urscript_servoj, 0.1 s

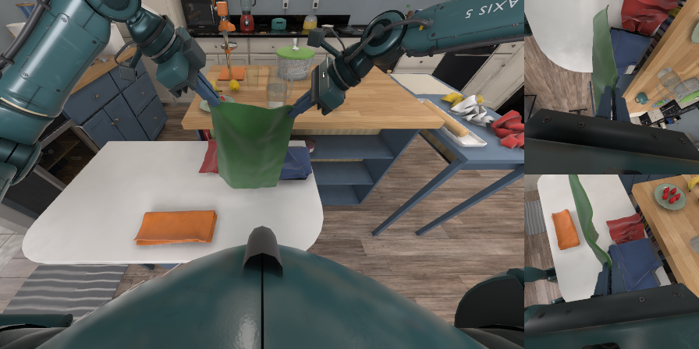R joints 133 35 -136 100 -32 34 -57, 522 -80 1171, 27 59 -76, 96 -15 22, 3. L joints 81 38 -52 103 85 -93 -30, 504 112 1213, 32 -41 -86, 94 6 32, 5. Torso joints 475. Base. Head 0 49. Camera 107 0 1400, 66 0 -75, 0 -100 0
servoj([2.3282, 0.6035, -2.3683, 1.7418, -0.5614, 0.5868, -0.9929]) # right
rq_move(248) # right
servoj([1.4211, 0.6661, -0.9026, 1.7905, 1.4803, -1.6187, -0.5228]) # left
rq_move(244) # left
set_torso([0.475])
set_base([0.000, 0.000, 0.0000])
set_head([0.0010, 0.8517])

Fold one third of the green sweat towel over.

servoj([2.3861, 0.5598, -2.3804, 1.7490, -0.6786, 0.6258, -0.8673]) # right
servoj([1.4107, 0.6667, -0.9104, 1.7919, 1.4556, -1.6028, -0.5148]) # left
rq_move(255) # left
set_base([0.000, 0.000, 0.0001])
